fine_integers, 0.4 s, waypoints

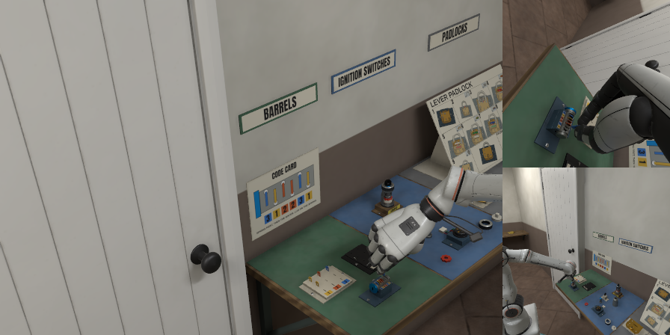R 524 119 80, 46 9 -88, -14 99 3, 0, tips 21 56 176, 23 75 178, 9 62 96, -14 59 85, -30 57 77. Base. Camera -526 939 1144, 79 -36 -49, -45 -89 -8
52404,11878,8039,-1752,26470,877,0,2125,5584,17622,2335,7514,17792,929,6217,9569,-1390,5926,8533,-3033,5725,7747,0,0,0

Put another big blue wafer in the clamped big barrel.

52352,11943,7081,-1742,26476,890,19,2134,5897,17547,2384,7237,17695,926,6215,9526,-1414,5902,8452,-2976,5720,7703,5,-6,0
